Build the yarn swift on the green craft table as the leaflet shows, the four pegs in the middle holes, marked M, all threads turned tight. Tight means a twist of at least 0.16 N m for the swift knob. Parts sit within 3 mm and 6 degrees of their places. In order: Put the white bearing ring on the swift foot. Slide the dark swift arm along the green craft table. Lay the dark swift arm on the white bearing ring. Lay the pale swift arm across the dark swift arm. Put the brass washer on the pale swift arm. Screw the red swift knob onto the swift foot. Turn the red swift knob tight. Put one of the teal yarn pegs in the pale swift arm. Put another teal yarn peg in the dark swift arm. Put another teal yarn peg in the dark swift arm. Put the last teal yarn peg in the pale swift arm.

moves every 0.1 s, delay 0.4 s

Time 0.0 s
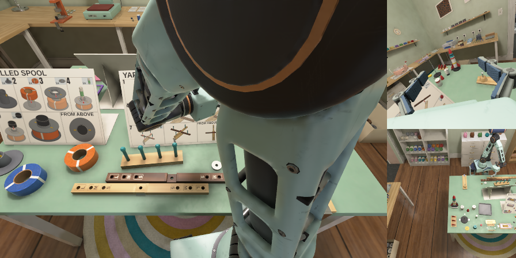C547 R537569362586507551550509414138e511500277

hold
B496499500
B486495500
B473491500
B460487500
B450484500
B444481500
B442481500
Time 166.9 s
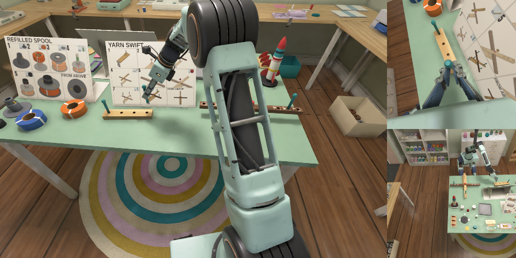C547 R456614413446584509517499599011e511524327

R558497502500497500500
R557497502500497500500
R559497502500497499500
R557498501
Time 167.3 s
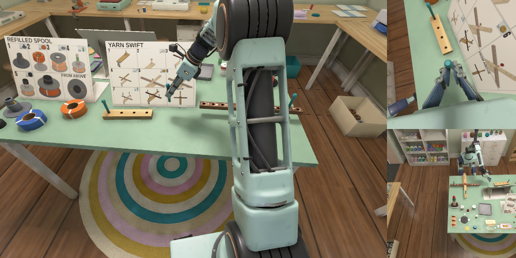C547 R481612413446584508513500599011e522521327

R555498501500498500500
R552500501500497500500
R541506501
R526510501
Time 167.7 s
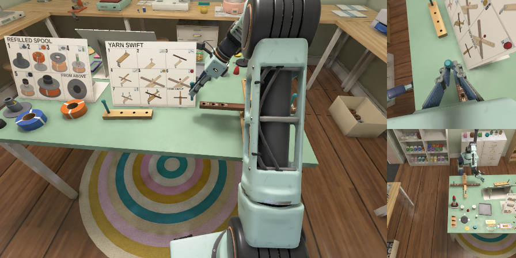C547 R506611414447584505509499600011e532522328

R512510500
R504507500500500500500
R500504500
hold
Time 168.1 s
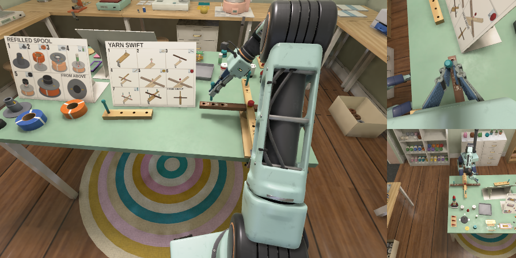C547 R526612414446584504506500600011e541525330

hold
hold
R500500500
hold
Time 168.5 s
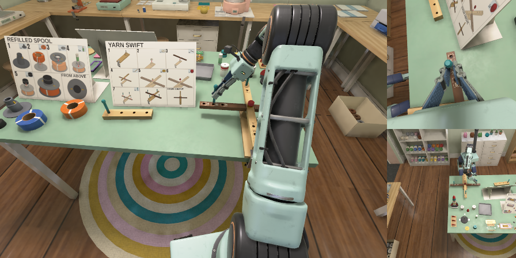C547 R528614414446584504506500600011e543527332

hold
R500501500
R499502500
R498503499
R499504499
R500505500
R500505500
R500505500
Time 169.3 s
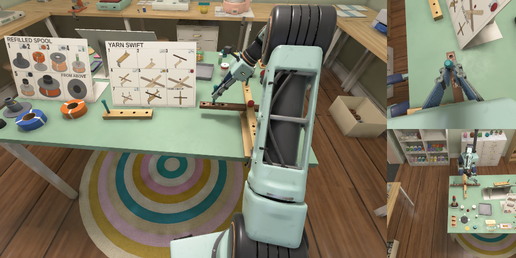C547 R527615414446584504506500600011e543527332

R500505500
R500505500
R500505500
R501505500
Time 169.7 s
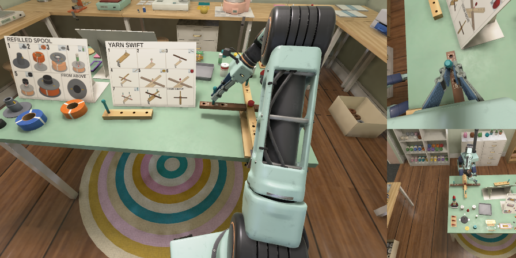C547 R527617413446584504506500600011e543527332

R500505500
R500504500
R500504500
R500503500
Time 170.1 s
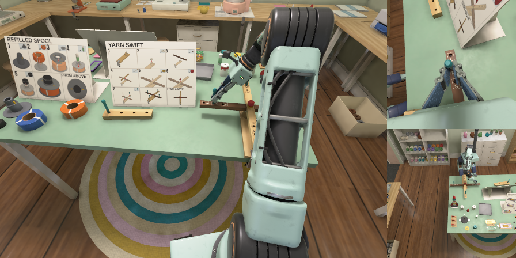C547 R527619414446584504506500600011e543528333

hold
hold
hold
hold
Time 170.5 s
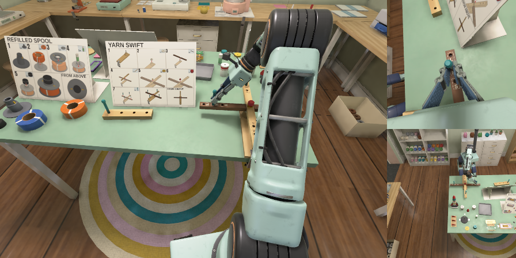C547 R527621413446584504506500600011e543528333

R500500500500500500523
hold
hold
hold
R500499500
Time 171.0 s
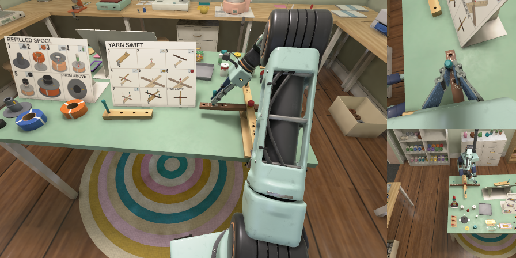C547 R527621413446584504506500600011e543529333

R502495500
R503488500
R505476500
R504466500
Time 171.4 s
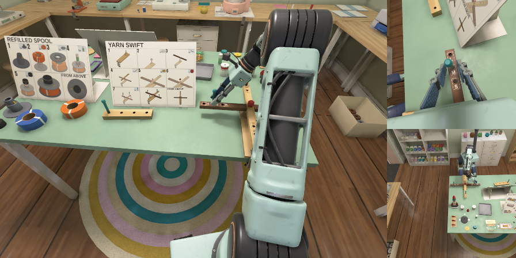C547 R527621413446584504506500600034e543529333

R497464499
R486469499500501500500
R468481500500503500500
R453492499499505500500
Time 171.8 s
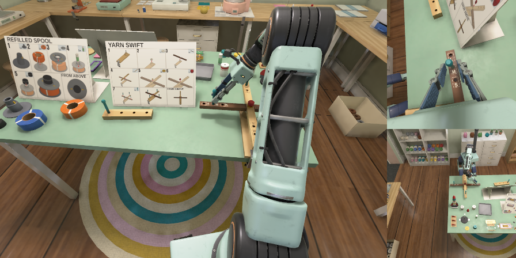C547 R528616413446584504506500600034e543527332

R443500499499506500500
R442503499500506500500
R441504499500506500500
R439504498500506500500
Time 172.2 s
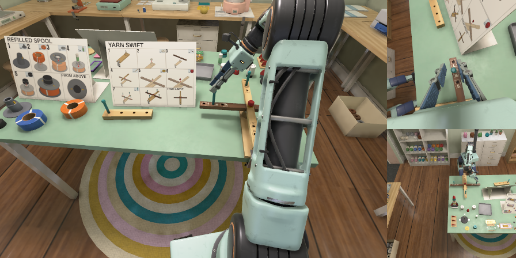C547 R522603413446584505509499600034e540522328

R439504498500506500500
R441504499501506500500
R440504499500506501500
R440504498500506501500
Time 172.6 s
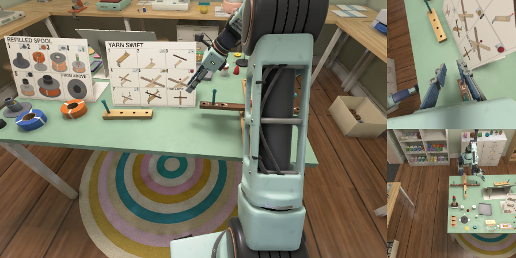C547 R497604413447584509517500598034e530518324

R440504498500506500500
R439504498501506500500
R440504499501506500500
R441504499501506500500
